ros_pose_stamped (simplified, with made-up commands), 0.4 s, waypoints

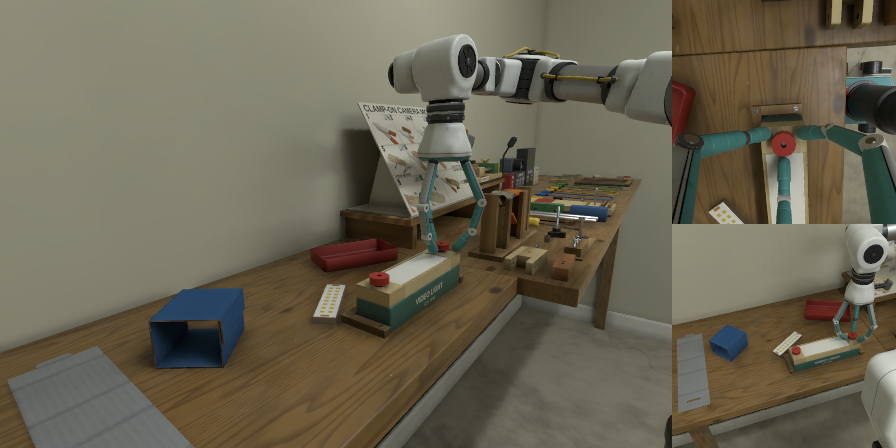R 379 -45 73, 0 0 -100, -85 53 0, 35, tips 0 -24 199, 21 12 199, -20 12 199. Camera 90 526 256, 67 -71 -22, -73 -68 -3
pose: {position: {x: 0.3787, y: -0.0455, z: 0.0732}, orientation: {x: 0.485, y: -0.874, z: -0.001, w: 0.002}}
gripper: {position: 0.0349}
thumb: {thumb_x: 0.0000, thumb_y: -0.0239, thumb_z: 0.1990}
index: {index_x: 0.0209, index_y: 0.0119, index_z: 0.1993}
middle: {middle_x: -0.0205, middle_y: 0.0119, middle_z: 0.1994}

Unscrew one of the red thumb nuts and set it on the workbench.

pose: {position: {x: 0.3788, y: -0.0460, z: 0.0738}, orientation: {x: 0.165, y: -0.986, z: -0.002, w: 0.001}}
gripper: {position: 0.0203}
thumb: {thumb_x: 0.0000, thumb_y: -0.0152, thumb_z: 0.1991}
index: {index_x: 0.0140, index_y: 0.0083, index_z: 0.1993}
middle: {middle_x: -0.0135, middle_y: 0.0083, middle_z: 0.1993}
